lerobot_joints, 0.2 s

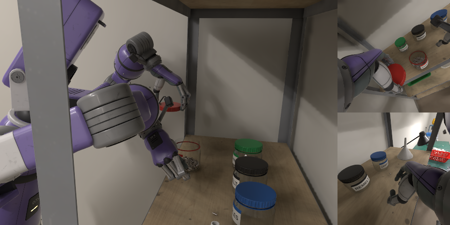R joints 136 -4 -97 105 -102 115 10, 444 74 52, 59 17 -79, 27 -96 0, 18, tips 17 24 107, 17 70 108, 6 44 74, -10 40 66. L joints 18 96 54 127 100 -98 43, 339 323 166, 0 0 -100, -100 -4 0, 72, tips 16 -4 125, 21 -89 125, 4 -91 125, -12 -86 121. Torso joints 463. Camera 531 -575 386, -20 94 -26, 98 22 2
{"right_j1.pos": 136.2, "right_j2.pos": -4.3, "right_j3.pos": -96.9, "right_j4.pos": 105.2, "right_j5.pos": -101.6, "right_j6.pos": 115.3, "right_j7.pos": 9.5, "right_grip.pos": 19, "right_thumb_x.pos": 16.8, "right_thumb_y.pos": 23.6, "right_thumb_z.pos": 106.6, "right_index_x.pos": 16.8, "right_index_y.pos": 70.4, "right_index_z.pos": 107.9, "right_middle_x.pos": 6.3, "right_middle_y.pos": 43.7, "right_middle_z.pos": 74.1, "right_ring_x.pos": -10.0, "right_ring_y.pos": 40.1, "right_ring_z.pos": 66.4, "left_j1.pos": 17.9, "left_j2.pos": 95.8, "left_j3.pos": 54.2, "left_j4.pos": 126.5, "left_j5.pos": 100.0, "left_j6.pos": -98.5, "left_j7.pos": 43.1, "left_grip.pos": 74, "left_thumb_x.pos": 15.6, "left_thumb_y.pos": -3.6, "left_thumb_z.pos": 124.5, "left_index_x.pos": 21.4, "left_index_y.pos": -89.2, "left_index_z.pos": 125.5, "left_middle_x.pos": 4.0, "left_middle_y.pos": -91.0, "left_middle_z.pos": 125.0, "left_ring_x.pos": -12.3, "left_ring_y.pos": -86.3, "left_ring_z.pos": 121.2, "t1.pos": 463.2}

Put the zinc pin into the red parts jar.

{"right_j1.pos": 137.2, "right_j2.pos": -4.4, "right_j3.pos": -99.6, "right_j4.pos": 91.9, "right_j5.pos": -89.9, "right_j6.pos": 115.6, "right_j7.pos": 3.4, "right_grip.pos": 11, "right_thumb_x.pos": 17.5, "right_thumb_y.pos": 29.7, "right_thumb_z.pos": 106.1, "right_index_x.pos": 17.4, "right_index_y.pos": 65.7, "right_index_z.pos": 108.0, "right_middle_x.pos": 6.3, "right_middle_y.pos": 43.7, "right_middle_z.pos": 74.0, "right_ring_x.pos": -9.9, "right_ring_y.pos": 40.1, "right_ring_z.pos": 66.3, "left_j1.pos": 17.9, "left_j2.pos": 95.8, "left_j3.pos": 54.2, "left_j4.pos": 126.5, "left_j5.pos": 100.1, "left_j6.pos": -98.5, "left_j7.pos": 43.2, "left_grip.pos": 58, "left_thumb_x.pos": 16.0, "left_thumb_y.pos": -29.6, "left_thumb_z.pos": 122.5, "left_index_x.pos": 20.6, "left_index_y.pos": -74.4, "left_index_z.pos": 125.3, "left_middle_x.pos": 4.9, "left_middle_y.pos": -81.2, "left_middle_z.pos": 124.1, "left_ring_x.pos": -11.8, "left_ring_y.pos": -83.5, "left_ring_z.pos": 121.0, "t1.pos": 462.8}
